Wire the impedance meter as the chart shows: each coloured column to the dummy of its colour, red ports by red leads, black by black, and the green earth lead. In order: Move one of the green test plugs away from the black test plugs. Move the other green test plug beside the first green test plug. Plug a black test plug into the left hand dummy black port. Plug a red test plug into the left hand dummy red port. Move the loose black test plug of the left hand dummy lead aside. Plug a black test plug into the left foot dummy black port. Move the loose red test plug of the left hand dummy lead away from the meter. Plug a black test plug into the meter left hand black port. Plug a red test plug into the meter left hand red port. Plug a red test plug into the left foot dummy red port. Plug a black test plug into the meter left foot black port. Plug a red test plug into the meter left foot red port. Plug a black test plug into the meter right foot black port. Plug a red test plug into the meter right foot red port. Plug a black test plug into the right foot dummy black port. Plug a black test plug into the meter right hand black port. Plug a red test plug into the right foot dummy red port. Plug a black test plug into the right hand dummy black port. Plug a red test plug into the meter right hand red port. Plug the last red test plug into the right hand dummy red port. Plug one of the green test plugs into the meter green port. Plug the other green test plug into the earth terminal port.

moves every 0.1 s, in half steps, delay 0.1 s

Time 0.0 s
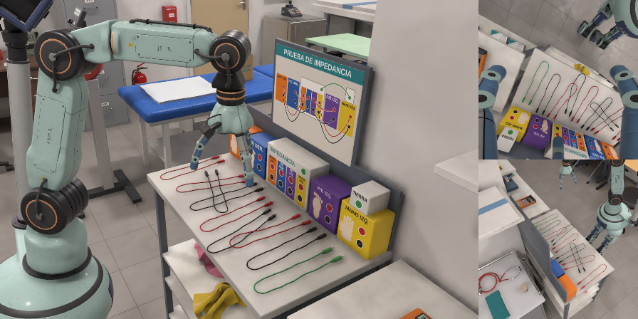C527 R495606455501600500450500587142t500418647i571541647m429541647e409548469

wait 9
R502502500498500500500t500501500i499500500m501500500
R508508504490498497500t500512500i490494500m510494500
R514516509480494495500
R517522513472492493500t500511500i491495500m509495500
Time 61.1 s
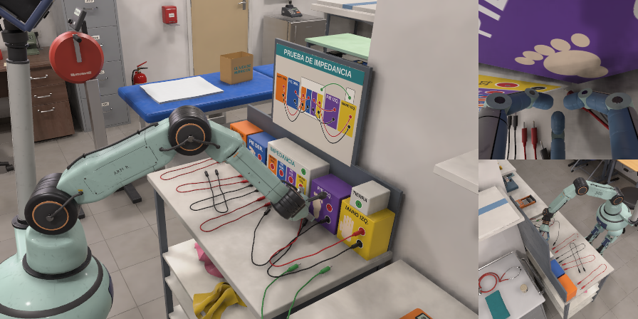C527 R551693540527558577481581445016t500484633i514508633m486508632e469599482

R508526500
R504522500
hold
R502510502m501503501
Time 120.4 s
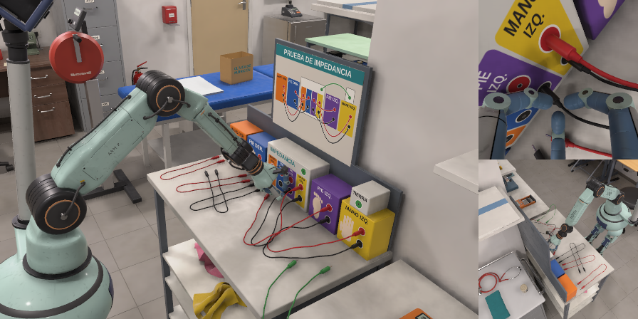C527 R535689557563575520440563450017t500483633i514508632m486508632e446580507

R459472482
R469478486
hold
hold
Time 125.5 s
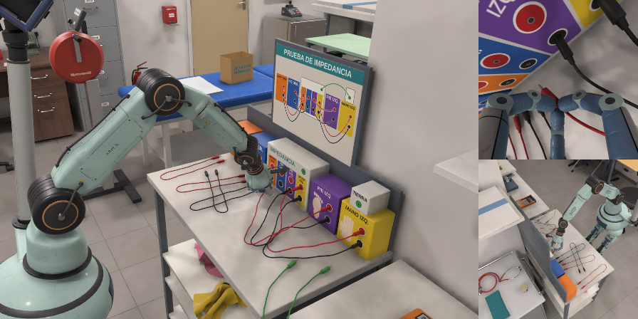C527 R524689562534583543450555433005t500488631i509504632m491504632e447578501

R511460477503532476500
R511458471497540474500t500501500i495498497m505498497
R512460467493542474500
R513472475489536481500t500502500i494498497m506498497
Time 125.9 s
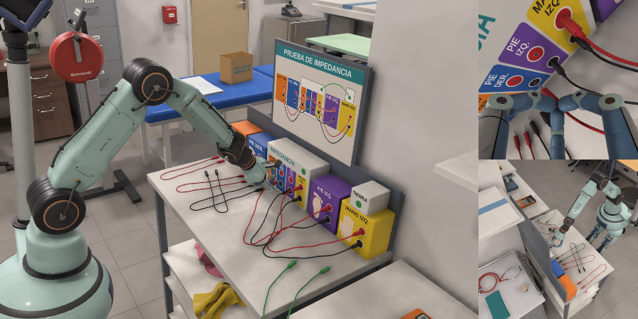C527 R527680556559575530445565447005t500488631i509504632m491504632e440571500

R515488483487528489500m506498496
R518500495490518496500
R522506507494510498500m506498497
R516506507i495498497m505498497
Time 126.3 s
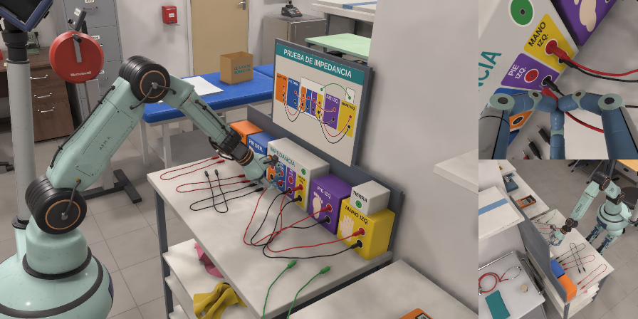C527 R531679554566574516440563451004t500489631i508504633m491504633e440573504

hold
hold
Rm506499497
hold
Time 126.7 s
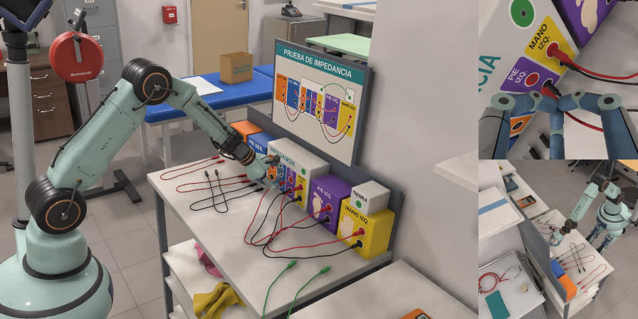C527 R532679554566574515440563451003t500490630i508503633m491503633e440573504

R506500502502500498500
R510500506502498496500i494499497
R512500507502498496500
R510500506504498496500
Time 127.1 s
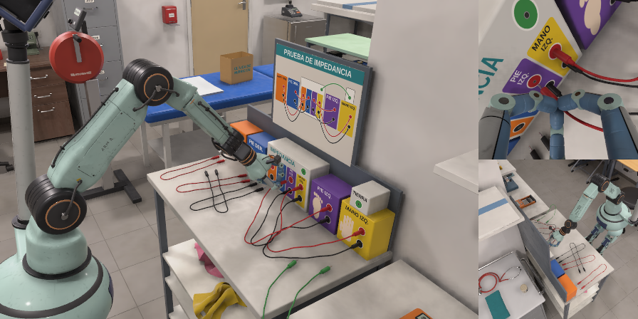C527 R533679555567572517442565451003t500490630i509503633m491503633e441574504

R510502508
R510506508
R508504506
R506500504
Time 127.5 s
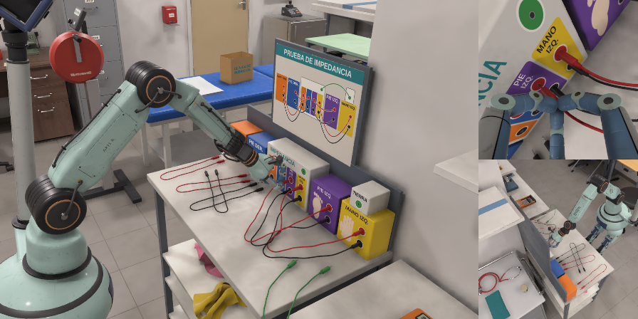C527 R535680557568571518443567452003t500490630i508503633m491503633e442576505

hold
Rt500501500m506498496
Ri493498496m507498496
hold
R504500500t500501500m508497495
R508500504
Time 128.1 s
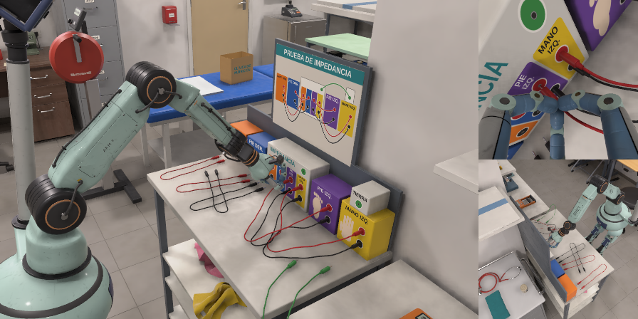C527 R535679557568571518443567452002t500491630i508503633m491503633e443576505

R514500509i492497495
R517500511
R519498511
R521500511500500498500
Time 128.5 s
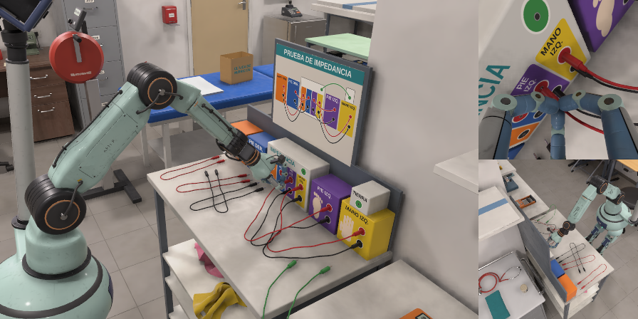C527 R537679558568571518443566452002t500492630i509504633m492505633e443577506

R518502509
R510502504
R506502502
R502502500
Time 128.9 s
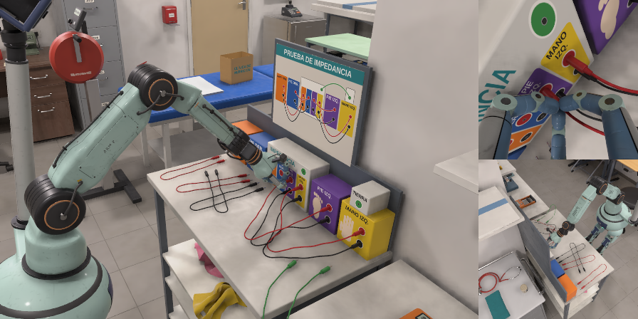C527 R538679558568571518443567452002t500492630i509505633m492505633e444577506

R498502498
R498502498
hold
Ri493498496m507498496
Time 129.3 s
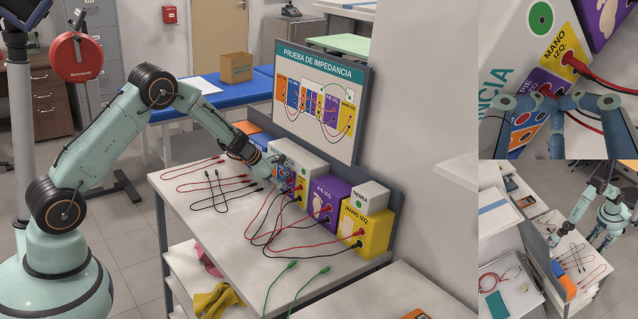C527 R537679558568571518443567452002t500491630i508503633m491503633e443577506

Rt500500501i494499497m506498497
hold
Rt500498501i497500497m503500497
Rt500495502i502503499m498503499
Rt500493502i505505499m495505499
Rt500493502i505505500m495505500
Rt500494502i505504500m495504500
